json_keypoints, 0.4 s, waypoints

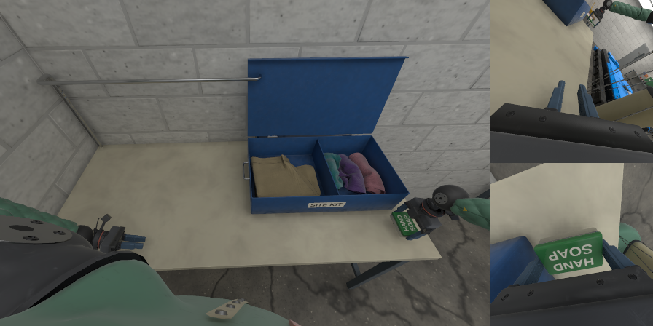R 693 -452 61, -6 16 -98, -94 -34 0, 99. L 268 509 51, 36 -87 -33, -74 -48 47, 26. Base. Head 20 49. Camera 133 28 860, 61 23 -76, 34 -94 0
{"right": {"points": [700.0, -471.2, 179.3, 748.6, -431.8, 60.9, 636.7, -471.7, 61.3]}, "left": {"points": [225.4, 613.5, 90.4, 251.3, 497.7, 61.7, 285.2, 519.7, 40.0]}, "base": [0.0, 0.0, 0.000], "head": [0.351, 0.851]}

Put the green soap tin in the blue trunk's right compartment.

{"right": {"points": [710.5, -448.9, 302.1, 741.2, -396.0, 184.0, 653.0, -469.4, 183.9]}, "left": {"points": [225.2, 613.5, 90.5, 251.2, 497.7, 61.8, 285.0, 519.7, 40.1]}, "base": [0.1, 0.0, 0.000]}
